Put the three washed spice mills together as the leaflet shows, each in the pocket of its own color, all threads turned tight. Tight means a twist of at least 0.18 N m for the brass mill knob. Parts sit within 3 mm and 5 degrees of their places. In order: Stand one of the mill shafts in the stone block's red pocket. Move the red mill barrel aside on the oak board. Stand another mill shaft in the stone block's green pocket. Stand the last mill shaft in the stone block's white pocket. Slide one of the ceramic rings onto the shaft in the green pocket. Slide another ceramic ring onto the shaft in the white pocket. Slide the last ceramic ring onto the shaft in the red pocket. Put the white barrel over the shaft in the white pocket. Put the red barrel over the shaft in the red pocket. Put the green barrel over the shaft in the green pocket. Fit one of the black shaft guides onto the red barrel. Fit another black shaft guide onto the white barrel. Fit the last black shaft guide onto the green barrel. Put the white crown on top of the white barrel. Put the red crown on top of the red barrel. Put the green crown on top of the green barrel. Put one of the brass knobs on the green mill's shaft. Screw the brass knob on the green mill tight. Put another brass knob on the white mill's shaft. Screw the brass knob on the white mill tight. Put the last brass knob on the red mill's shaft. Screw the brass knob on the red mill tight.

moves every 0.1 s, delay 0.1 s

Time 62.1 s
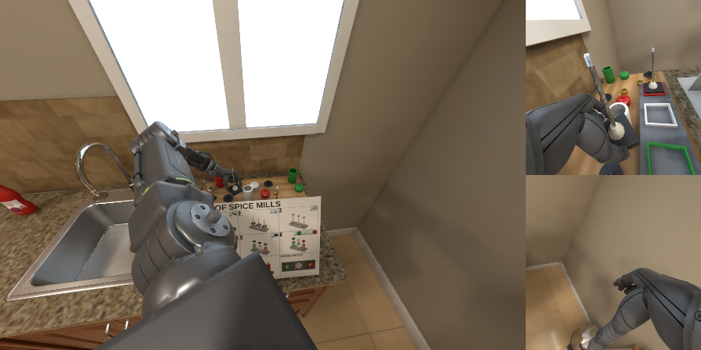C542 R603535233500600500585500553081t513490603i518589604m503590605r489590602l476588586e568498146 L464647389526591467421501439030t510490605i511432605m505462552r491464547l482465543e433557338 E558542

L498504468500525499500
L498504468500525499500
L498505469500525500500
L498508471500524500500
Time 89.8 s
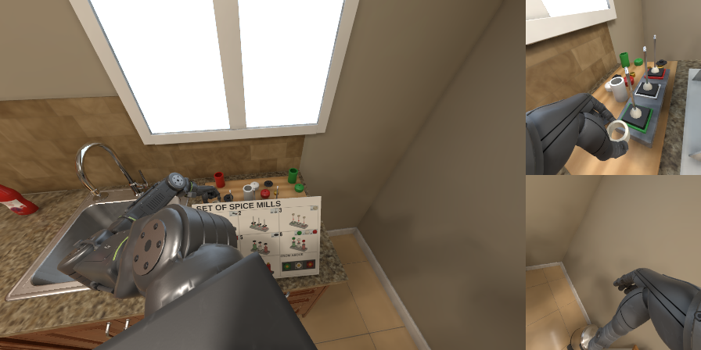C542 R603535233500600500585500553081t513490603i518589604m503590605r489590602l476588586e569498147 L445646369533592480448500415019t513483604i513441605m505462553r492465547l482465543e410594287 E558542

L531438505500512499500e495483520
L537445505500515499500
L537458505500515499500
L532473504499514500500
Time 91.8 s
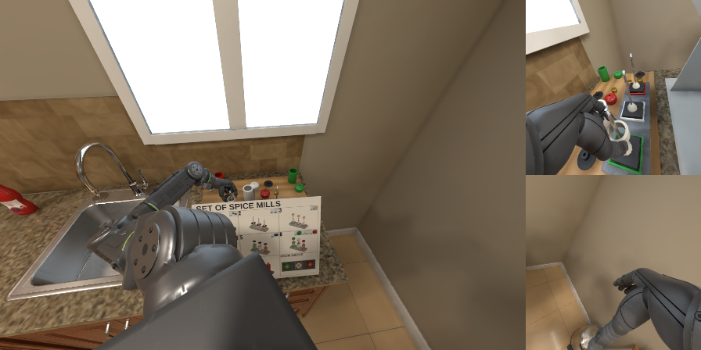C542 R603535233500600500585500553081t513490603i518589604m503590605r489590602l476588586e569498146 L462645371527592473429500430019t513483604i513441605m505462553r492465547l482465543e414595298 E558542

L500529499
L500521499
L500516499
L500510498
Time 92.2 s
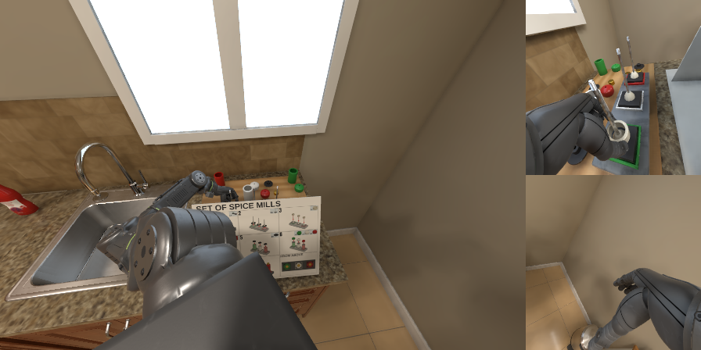C542 R603535233500600500585500553081t513490603i518589604m503590605r489590602l476588586e569498146 L462655371527592473429500430019t513483604i513441605m505462553r492465547l482465543e417599298 E558542

hold
hold
hold
Lt503485497r500499500
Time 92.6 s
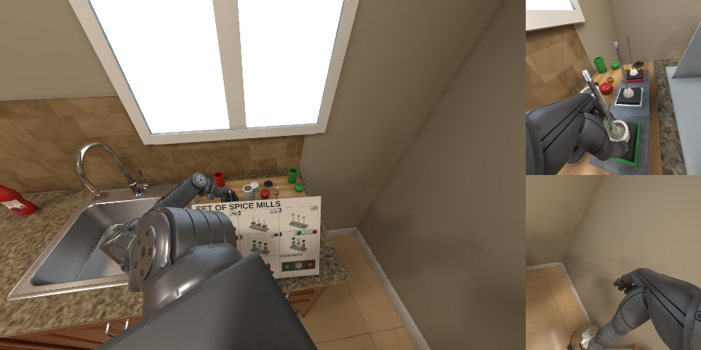C542 R603535233500600500585500553081t513490603i518589604m503590605r489590602l476588586e569498146 L462657371527592473429500430019t512483604i513441605m505462553r492465547l482465543e418600298 E558542

hold
Lt501493499i501507499
Lt499500500i500501500r500501500
Lt499501500i500499500
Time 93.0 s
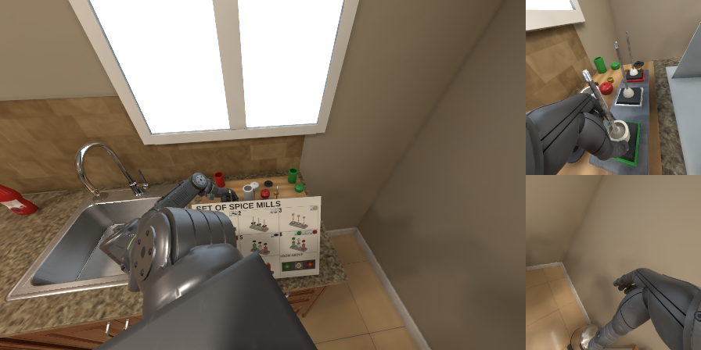C542 R603535233500600500585500553081t513490603i518589604m503590605r489590602l476588586e569498146 L462657371527592473429500430019t513483604i513440605m505462553r492464547l482465543e418600298 E558542

Lt499502500i500499500
Lt500502500i500498500
Lt500503500i500498500
Li500497500
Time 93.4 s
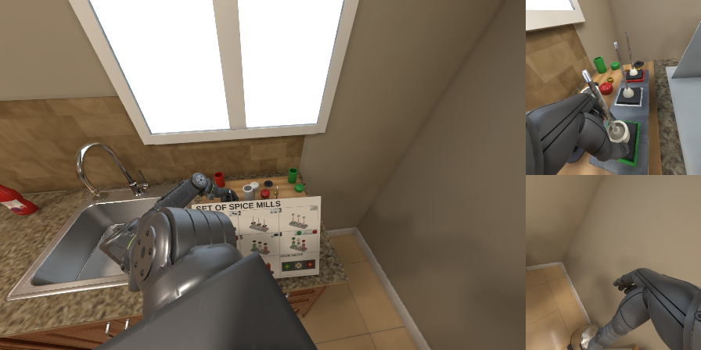C542 R603535233500600500585500553081t513490603i518589604m503590605r489590602l476588586e569498146 L462657371527592473429500430023t512486604i513438605m505462553r492465547l482465543e417600298 E558542

Lt500501500m500501504r500501502l500500502
Li500498500m500500505r500501505l501502504
Lm500500505r500500504l500501503
Lm500500505r500500503l500501504
Lm500500504r500500502l500501503
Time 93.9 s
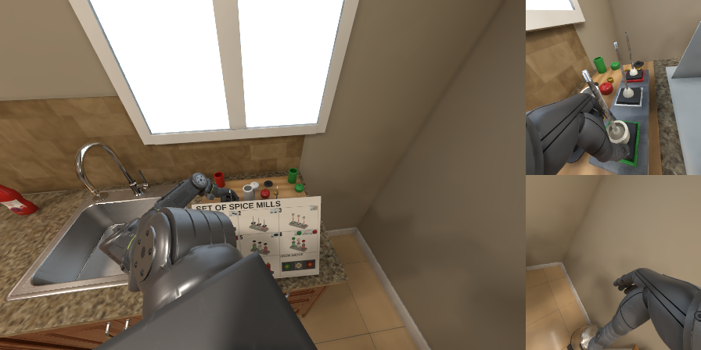C542 R603535233500600500585500553081t513490603i518589604m503590605r489590602l476588586e569498146 L462657371527592473429500430026t512487604i513435605m505463557r492466551l482466546e417600298 E558542

Lm500501504
Lm500500502r500500502l501501502
hold
Lr500500502l500500501
L500498499t500501500i500498500
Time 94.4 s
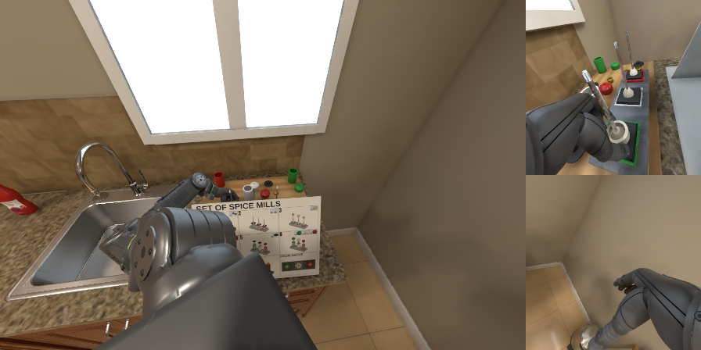C542 R603535233500600500585500553081t513490603i518589604m503590605r489590602l476588586e569498146 L462657371527592473429500430025t512487604i513435605m505463562r492466554l482468550e417600298 E558542

L499492500
L498485501500499500500
L494481506500496500500
L487481512500493500500
L478481522500488499500
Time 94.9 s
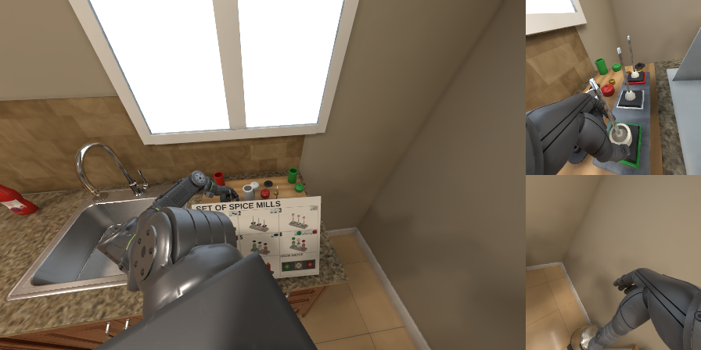C542 R603535233500600500585500553081t513490603i518589604m503590605r489590602l476588586e569498146 L462654372527592473430500429027t512488604i513433605m505463562r492466555l482467550e416599298 E558542

L469481531500483499500
L463480538500479500500
L459479542500477500500
L457478544500476500500e499484519
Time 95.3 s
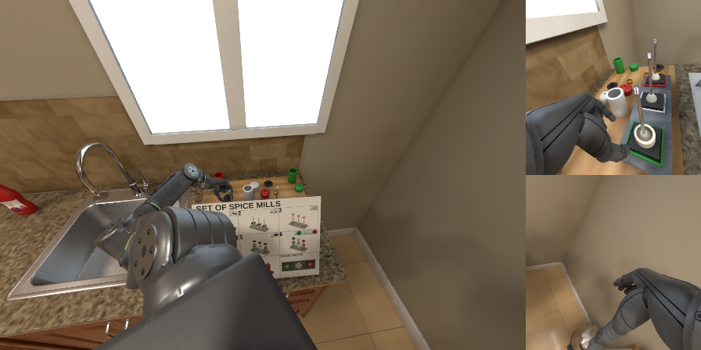C542 R603535233500600500585500553081t513490603i518589604m503590605r489590602l476588586e569498147 L454648381532592478442500419027t512488604i513433605m505463562r492466555l482467550e416596301 E558542

L456478545500476500500
L457480544501476501500
L459484542501476501500
L463493538501475501500
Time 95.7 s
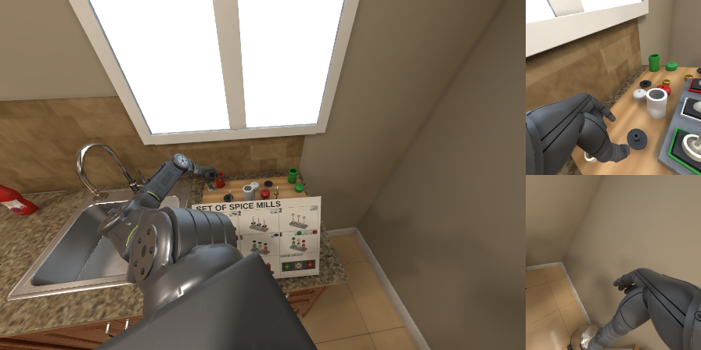C542 R603535233500600500585500553081t513490603i518589604m503590605r489590602l476588586e569498146 L440641395537592486464500407027t512488604i513433605m505463562r492466555l482467550e416592307 E558542

L468505533500475500500
L474521526500475501500
L481534519500476501500
L488544511501478501500
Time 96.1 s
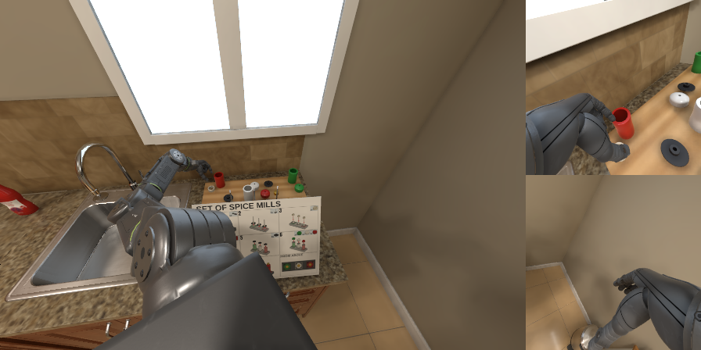C542 R603535233500600500585500553081t513490603i518589604m503590605r489590602l476588586e569498146 L430642407540592496490500400027t512488604i513433605m505463562r492466555l482467550e419590314 E558542

L494547505501481501500
L498541501501486500500
L499531499500490500500
L500518499
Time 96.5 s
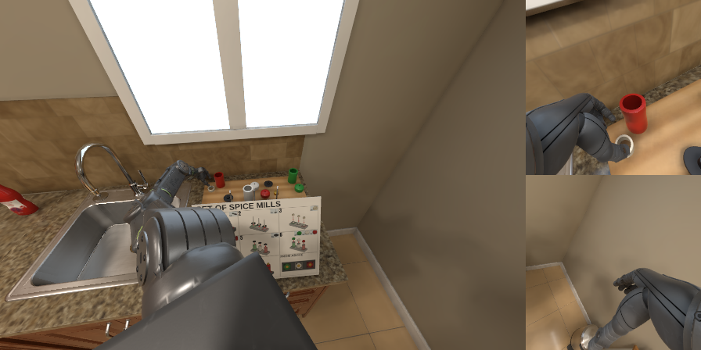C542 R604535233500600500585500553081t513490603i518589604m503590605r489590602l476588586e569499146 L426656410539592505512500401027t512488604i513433605m505463562r492466555l482467550e424595315 E558542

hold
hold
hold
hold
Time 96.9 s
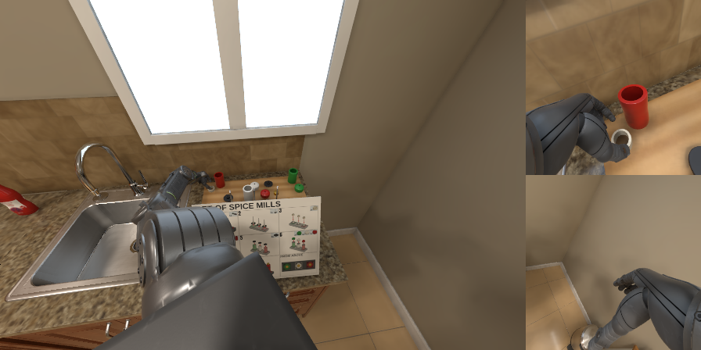C542 R603535233500600500585500553081t513490603i518589604m503590605r489590602l476588586e569498146 L426660411539592506517500401027t512488604i513433605m505463562r492466555l482467550e427597316 E558542

Le496497499
Le492491501
Le489484503
Le489479505
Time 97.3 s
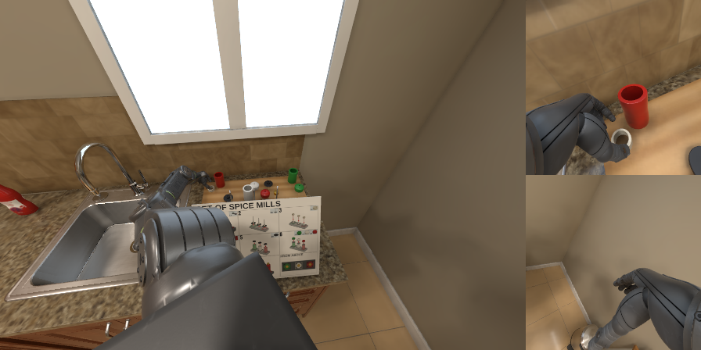C542 R603535233500600500585500553081t513490603i518589604m503590605r489590602l476588586e569498146 L427660411539592506517500401027t512488604i513433605m505463562r492466555l482467550e426595316 E558542

L499499498e490478507
Le492478508
Le494479509
hold
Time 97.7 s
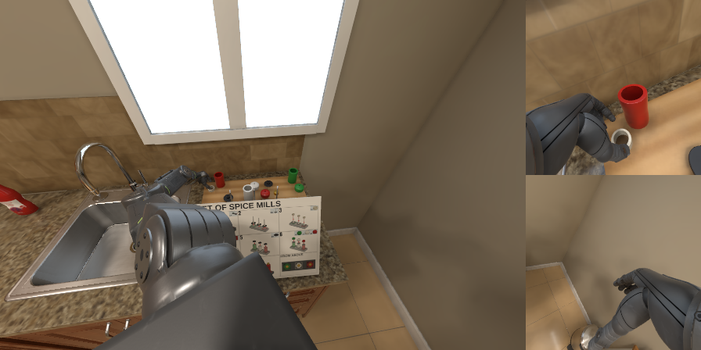C542 R603535233500600500585500553081t513490603i518589604m503590605r489590602l476588586e569498146 L427660411539592506517500401027t512488604i513433605m505463562r492466555l482467550e423589318 E558542

hold
hold
hold
hold
L500506499501500501500
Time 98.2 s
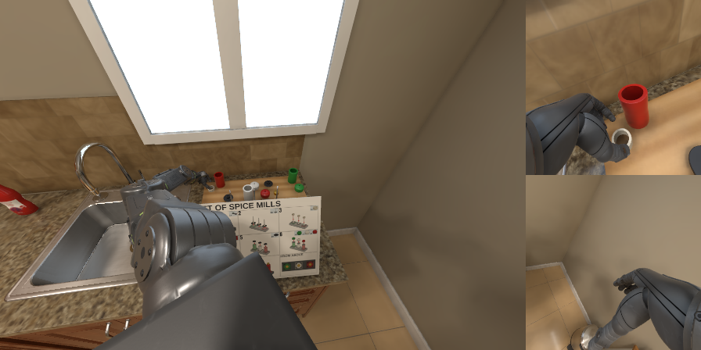C542 R604535233500600500585500553081t513490603i518589604m503590605r489590602l476588586e569498146 L426660411539592506517500401027t512488604i513433605m505463562r492466555l482467550e422585320 E558542

L500514499
L500520498
L500520498
L501515498
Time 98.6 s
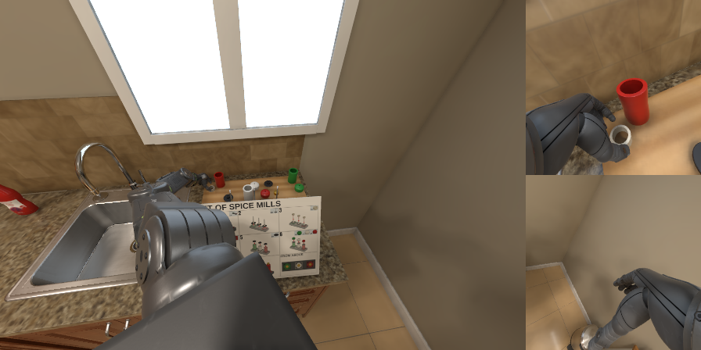C542 R603535233500600500585500553081t513490603i518589604m503590605r489590602l476588586e569498146 L426664411538592507517501401027t512488604i513433605m505463562r492466555l482467550e424589320 E558542

hold
hold
hold
hold
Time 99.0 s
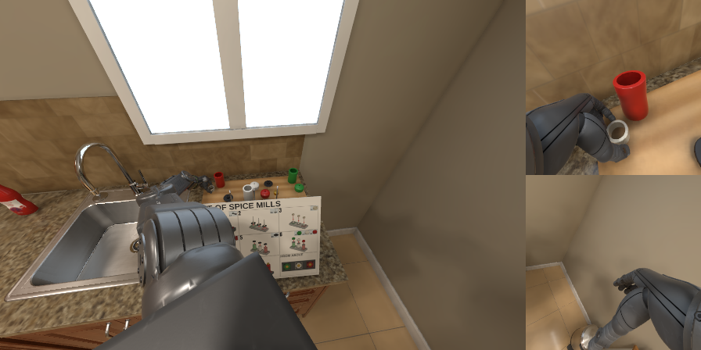C542 R604535233500600500585500553081t513490603i518589604m503590605r489590602l476588586e569498146 L426667411538592507517501401027t512488604i513433605m505463562r492466555l482467550e428592321 E558542

hold
Lt500495500i500505500
hold
Lt500495500i500505500
Lt500496500i500506500
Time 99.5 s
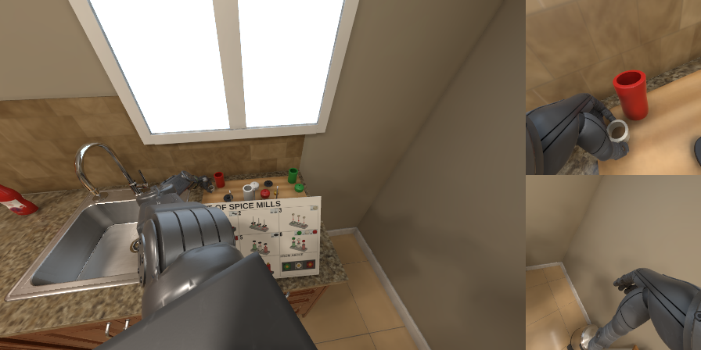C542 R603535233500600500585500553081t513490603i518589604m503590605r489590602l476588586e569498146 L426668411538592507517500401021t512484604i513437606m505463562r492466555l482467550e428592321 E558542

Lt500496500i500506500
Lt500497499i500504499
Lt501491498i501509498m500500498r500500499l500500498
Lt501485497i502514497m500500497r500500497l501500498
Li502514497
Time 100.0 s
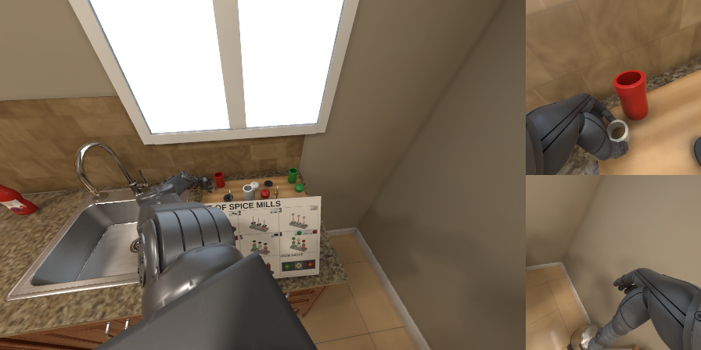C542 R603535233500600500585500553081t513490603i518589604m503590605r489590602l476588586e569498146 L426667411538592507517501401019t512483604i512439605m505463562r492466555l482467550e428592321 E558542

Lt501484497i502515496m500500497l501499498
Li502516496r500500498
Lm500500497r500500498l500500498
Lr500500498l500500498
hold
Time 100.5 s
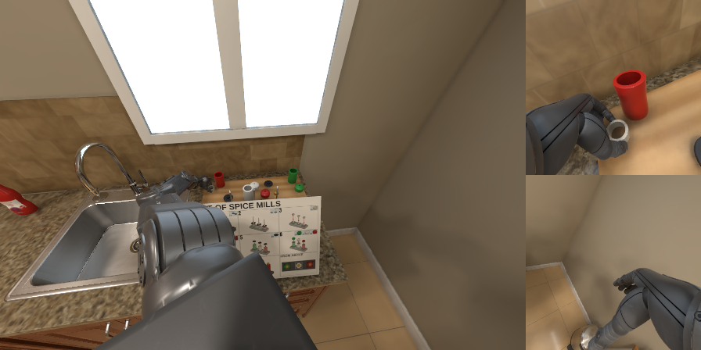C542 R604535233500600500585500553081t513490603i518589604m503590605r489590602l476588586e569498146 L426667411538592507517501401018t512482604i513440605m505463557r492466551l483467546e428592321 E558542

L499498499t502484496m500500498r500500498l500500498
L499491499500502500500
L499481499500505500500
L500466499500509500500m500500498r499499498l500499499
L500451499500513500500
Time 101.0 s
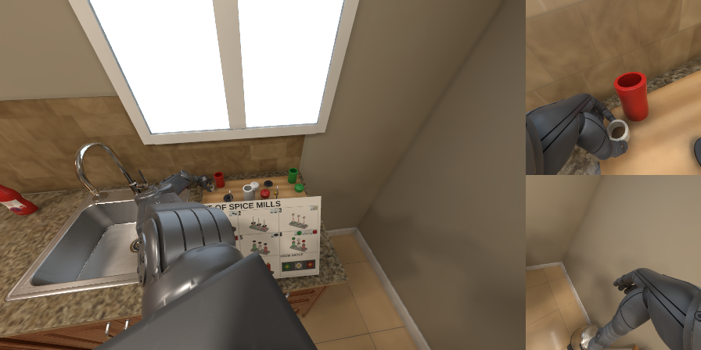C542 R604535233500600500585500553081t513490603i518589604m503590605r489590602l476588586e569498146 L426666410538592506515500401018t512482604i513440605m506463555r492466549l482467544e427591321 E558542

L503439498500518499500e475463497
L507434495500522499500
L516436491500524499500
L523443486500525500500e483480491
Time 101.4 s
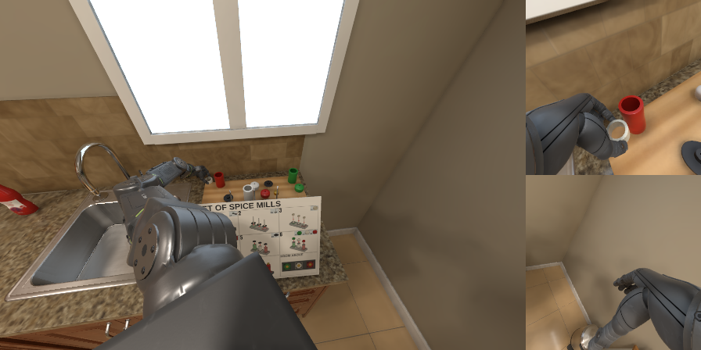C542 R604535233500600500585500553081t513490603i518589604m503590605r489590602l476588586e569498146 L427649410539592500499500400018t512482604i513440605m506463553r491465548l482466543e419581320 E558542

L532454481500526500500e488494488
L538464477500526499500e493506487
L543473473500526499500e497515488
L548480471500526499500e502522490
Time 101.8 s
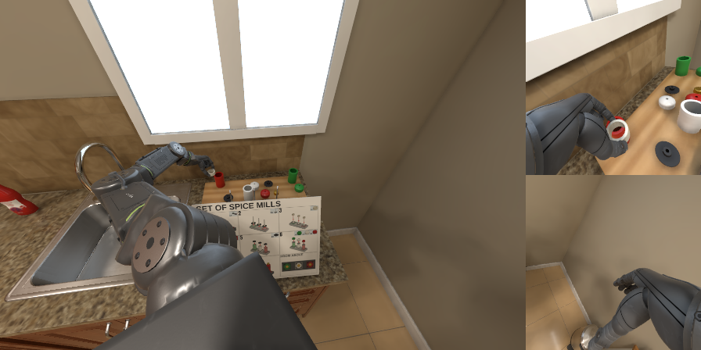C542 R604535233500600500585500553081t513490603i518589604m503590605r489590602l476588586e569498146 L436634405537592489471500404018t512482604i513440605m506463553r491465548l482466543e414576316 E558542

L550484469500526499500
L552486469500526499500
L553486469500526500500
L554487468500526500500
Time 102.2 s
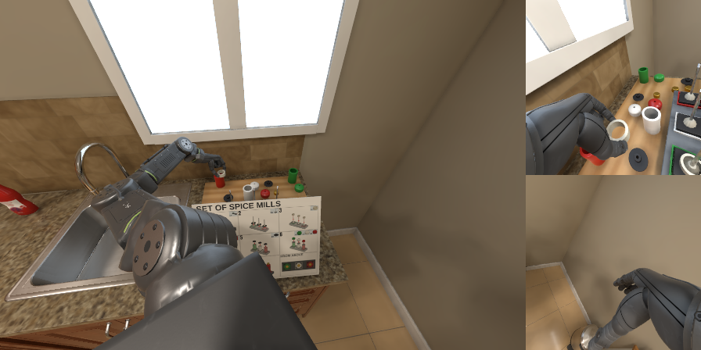C542 R603535233500600500585500553081t513490603i518589604m503590605r489590602l476588586e569498146 L451628396533592479446500416018t512482604i513440605m506463553r491465548l482466543e414581313 E558542

L554487467500526499500
L553487467499526499500e505496510
L553486468499526499500e507493513
L552487468499526499500e509492516
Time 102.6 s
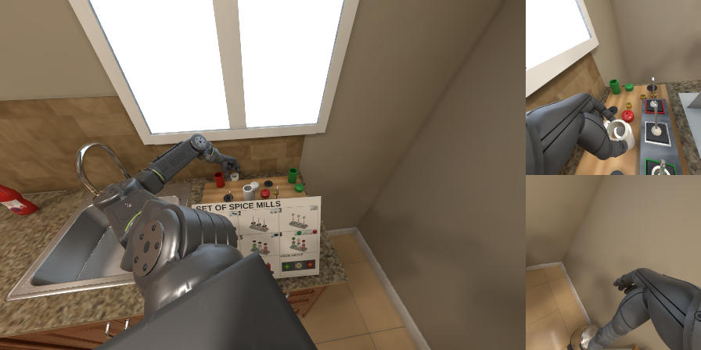C542 R603535233500600500585500553081t513490603i518589604m503590605r489590602l476588586e569498146 L468624386525592471424500435018t512482604i513440605m506463553r491465548l482466543e415581315 E558542

L548490471500524499500e510493516
L541496475500521499500
L528504483500516499500
L517511489500511499500
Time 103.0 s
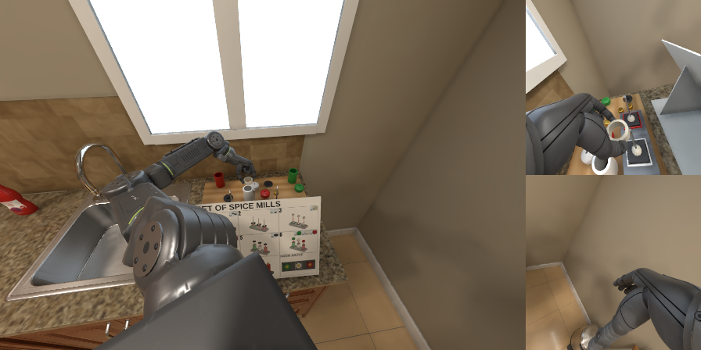C542 R603535233500600500585500553081t513490603i518589604m503590605r489590602l476588586e569498146 L483621377516592465410500457018t512482604i513440605m506463553r491465548l482466543e417579319 E558542

L507510495
Lt503484496i501515496m500499500r500499499l500499499
hold
L500500498500500500500
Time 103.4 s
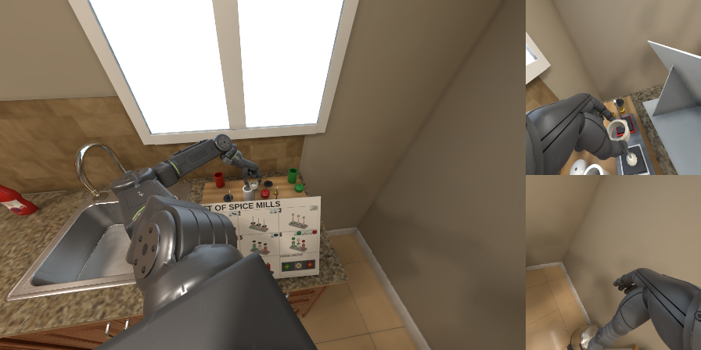C542 R603535233500600500585500553081t513490603i518589604m503590605r489590602l476588586e568498146 L487624374514592464406500466018t513482604i513440605m506463553r491465547l482466543e419579322 E558542

hold
hold
Le499494502
Lt500485496r500499500e497486504
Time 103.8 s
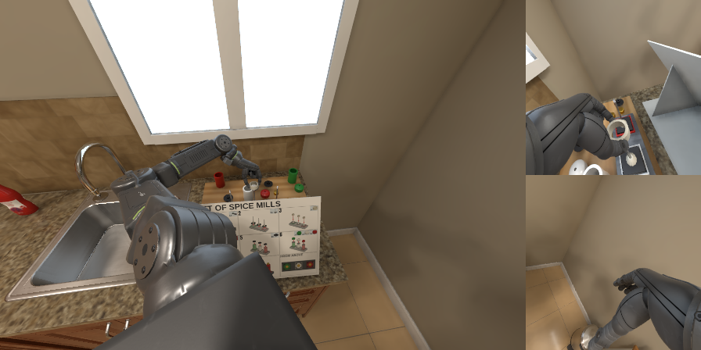C542 R603535233500600500585500553081t513490603i518589604m503590605r489590602l476588586e569498146 L487624374514592463406500466018t514482604i512440605m506462553r491465547l482465543e420579322 E558542

Le496478506
Le496474507
Le498476507
hold
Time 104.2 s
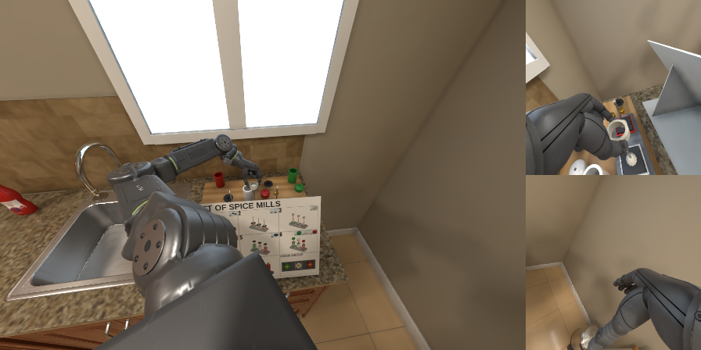C542 R603535233500600500585500553081t513490603i518589604m503590605r489590602l476588586e569498146 L487624374514592463406500466018t513482604i512440605m506462553r492464547l482465543e419573323 E558542

hold
hold
hold
L499505498501500500500
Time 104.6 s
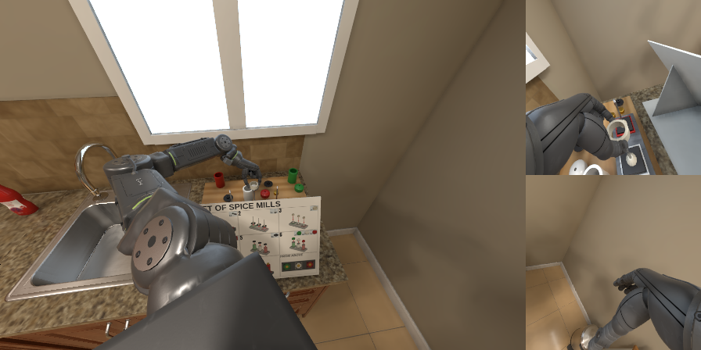C542 R603535233500600500585500553081t513490603i518589604m503590605r489590602l476588586e569498146 L487624374514592463406500466018t513482604i512440605m506462553r492464547l482465543e418570324 E558542

L499513498e502513498
L499527499502500499500t500484496e504522496
L500538499e508526498
L500546498
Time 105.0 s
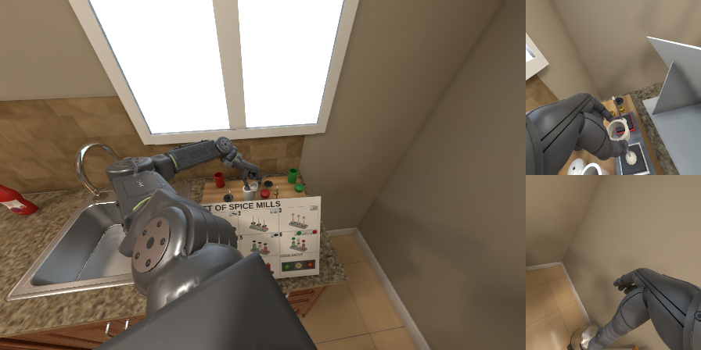C542 R603535233500600500585500553081t513490603i518589604m503590605r489590602l476588586e569498146 L487628374514592464406501466018t513482604i512440605m506462553r492464547l482465543e419572324 E558542

L500550498
L500550498
L500546498
L500538499
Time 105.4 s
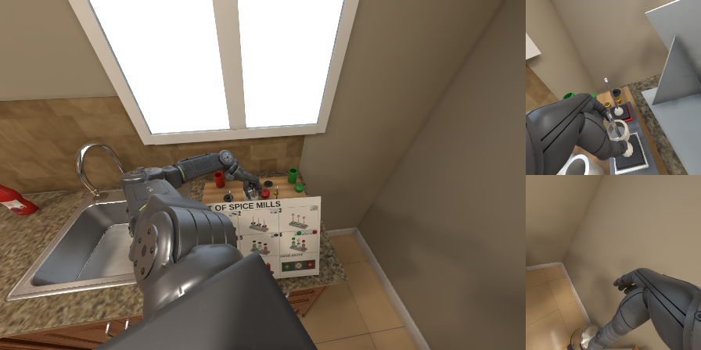C542 R603535233500600500585500553081t513490603i518589604m503590605r489590602l476588586e569498146 L487644374514592464406502466018t512482604i512440605m506462553r492464547l482465543e423580324 E558542

L500529498t500485497i503516496
L499521498
L500515498
L499510499e504503502
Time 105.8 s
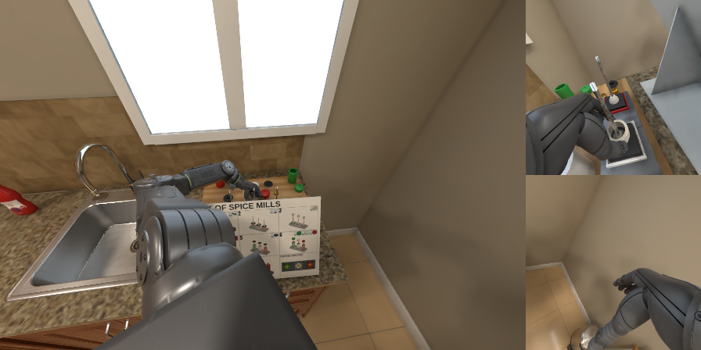C542 R603535233500600500585500553081t513490603i518589604m503590605r489590602l476588586e569498146 L487655374514592465406502466018t511482604i513440605m506462553r492464547l482465543e426586324 E558542

L500505499
hold
Lt503484497
hold
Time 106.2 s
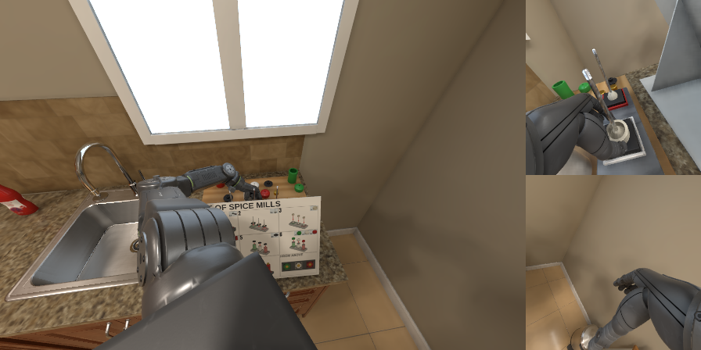C542 R603535233500600500585500553081t513490603i518589604m503590605r489590602l476588586e569498146 L487657374514593465406502466018t511482604i513440605m506462553r492464547l482465543e427587325 E558542

hold
Lt501492498i501508498
Lt499500500i500501500
Lt499501500i500499500
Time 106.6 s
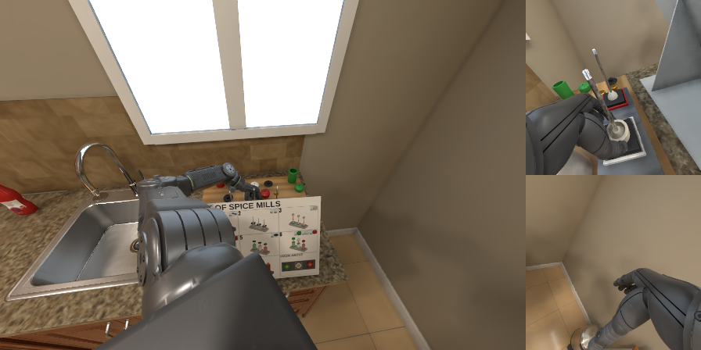C542 R603535233500600500585500553081t513490603i518589604m503590605r489590602l476588586e569498146 L487657374514593465406502466019t512483604i513440605m506462553r492464547l482465543e427587325 E558542

Lt499501500i500499500
Lt500502500i500498500
Lt500503500i500498500
Lt500504500i500497500
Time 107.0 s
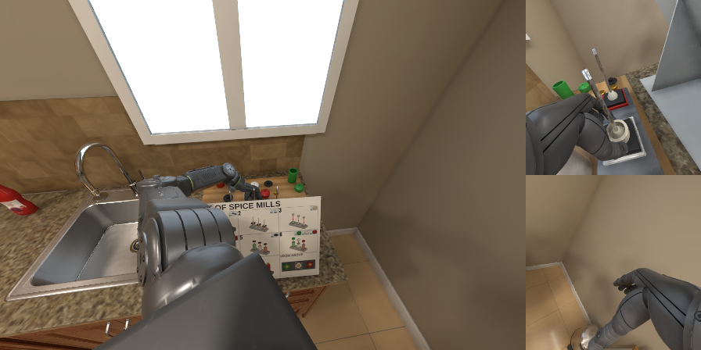C542 R603535233500600500585500553081t513490603i518589604m503590605r489590602l476588586e569498146 L487657374514593465406502466022t511485605i513437606m506462553r492464547l482465543e427587325 E558542

Lt501502500m500501503r500500501l500501501
Lm500501506r500502505l500502505
Lm500501506r500501504l500501503
Lm500500505r500503504l501502503
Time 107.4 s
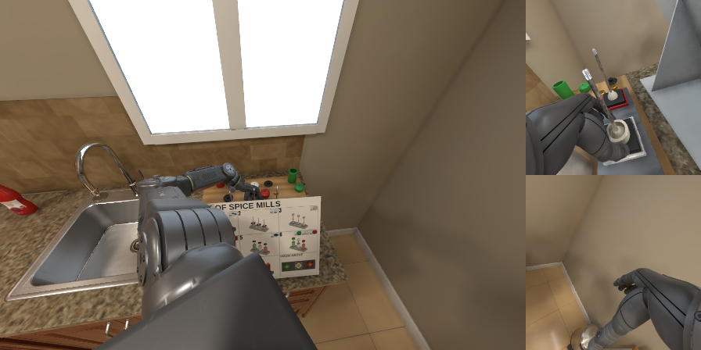C542 R603535233500600500585500553081t513490603i518589604m503590605r489590602l476588586e569498146 L487657374514593465406502466025t512487605i513435606m506463557r492465550l482466545e427587325 E558542

Lm500500504r500501504l501501503
Lr500501504
Lt501500500
Ll500500501
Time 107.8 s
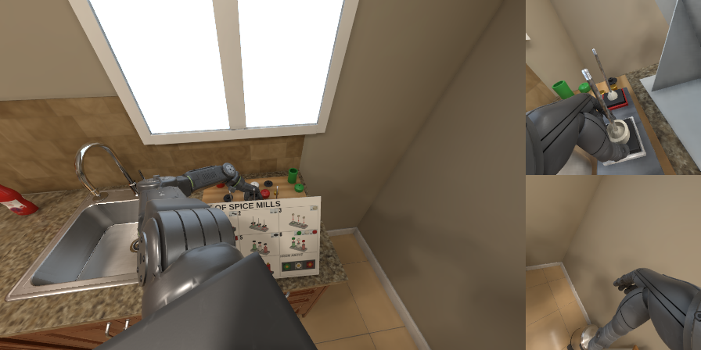C542 R603535233500600500585500553081t513490603i518589604m503590605r489590602l476588586e569498146 L487657374514593465406502466025t512487605i513435606m506463562r492467555l482468549e427587325 E558542

Li499500500l500500501
L499497498t500501500i499498500
L499490498
L499479499
L499462499
L500446499
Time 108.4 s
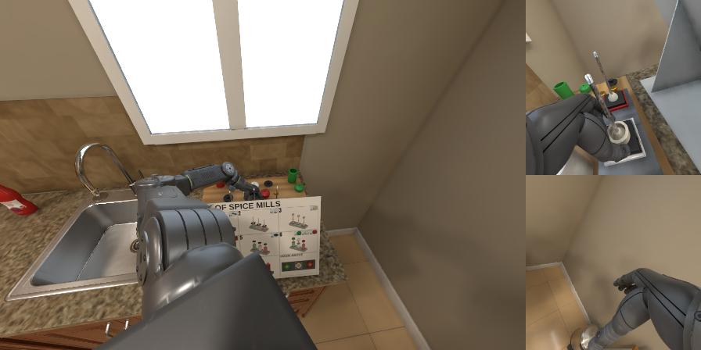C542 R603535233500600500585500553081t513490603i518589604m503590605r489590602l476588586e569498146 L487655374514593465406502466027t513488605i512433606m506463562r492467555l482468550e426585325 E558542

L499434499
L496429499499499500500e483482492
L487433502499498500500e485490489
L476443505498496500500
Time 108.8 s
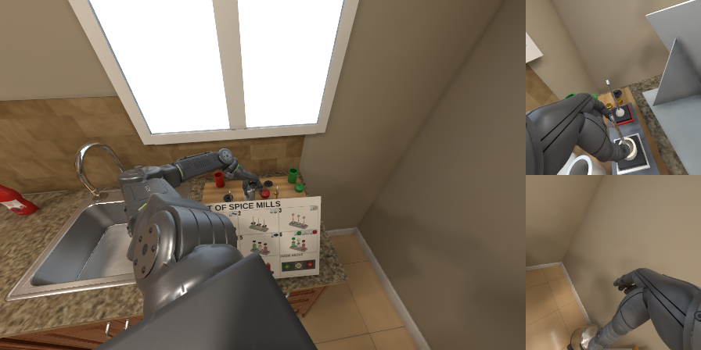C542 R603535233500600500585500553081t513490603i518589604m503590605r489590602l476588586e569498146 L487637375514593465406502466027t513488605i512433606m506463562r492467555l482468550e421577323 E558542

L461466509498493500500
L448489511497490499500
L439510509496488499500
L434524504496487499500
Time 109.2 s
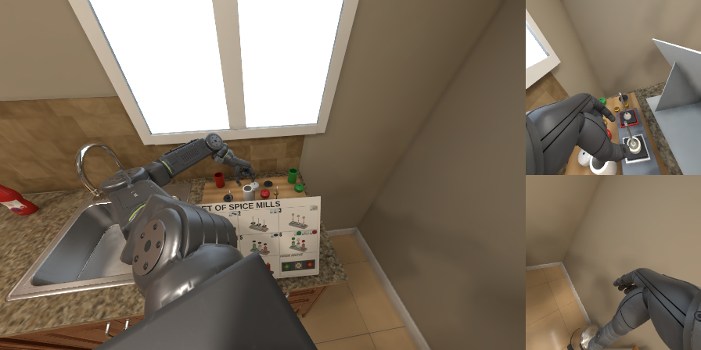C542 R603535233500600500585500553081t513490603i518589604m503590605r489590602l476588586e569498146 L477623377517592465408501460027t513488605i512433606m506463562r492467555l482468550e416577319 E558542

L433532494496487499500e487512475
L434536485497486499500e485513469
L437536474497486499500e483512463
L441536466497486499500
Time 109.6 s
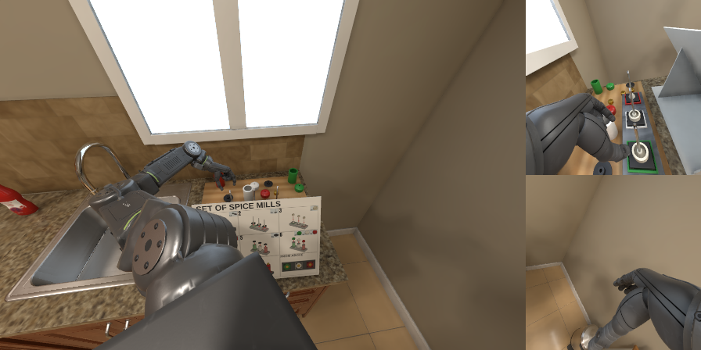C542 R603535233500600500585500553081t513490603i518589604m503590605r489590602l476588586e569498146 L457632377524590464415501447027t513488605i512433606m506463562r492467555l482468550e413581311 E558542

L446535459497487499500
L451536457497488499500
L460542461497490499500
L470546468498493499500
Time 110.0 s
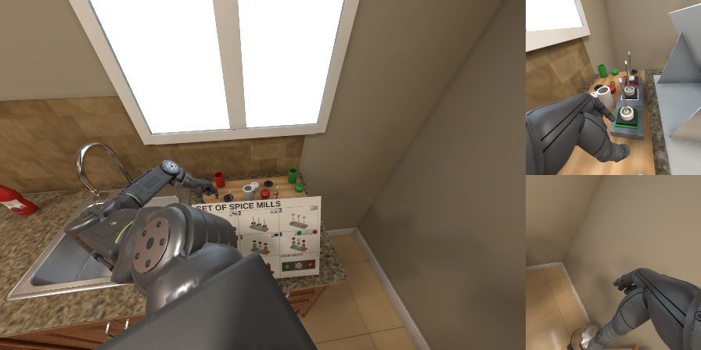C542 R603535233500600500585500553081t513490603i518589604m503590605r489590602l476588586e569498147 L439643366531588465424500435027t513488605i512433606m506463562r492467555l482468550e408586298 E558542

L482544479e506515490
L491535488499498500500e506510500
L497522495e504504503
hold
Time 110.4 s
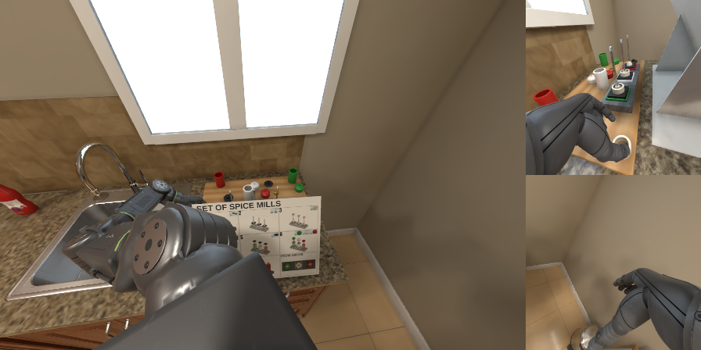C542 R603535233500600500585500553081t513490603i518589604m503590605r489590602l476588586e569498147 L431657358534587465428500430027t513488605i512433606m506463562r492467555l482468550e409591292 E558542

hold
hold
hold
hold
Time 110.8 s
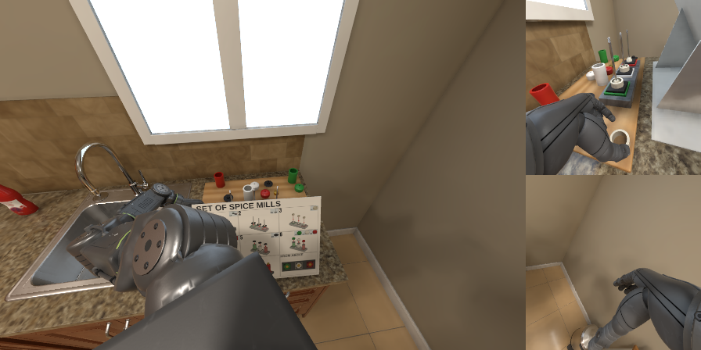C542 R603535233500600500585500553081t513490603i518589604m503590605r489590602l476588586e569498146 L431660358534587465429500430027t513488605i512433606m506463562r492467555l482468550e410592293 E558542

L500507500
L500515500501500500500
L500521500
L500521500
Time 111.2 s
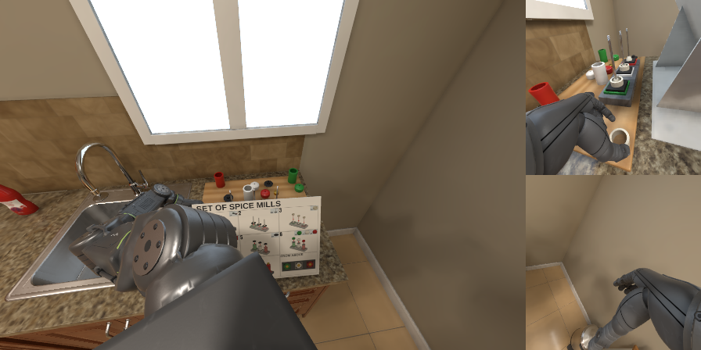C542 R603535233500600500585500553081t513490603i518589604m503590605r489590602l476588586e569498147 L431662358534587465429500430027t513488605i512433606m506463562r492467555l482468550e411593294 E558542

L500515499
hold
L501503499
hold
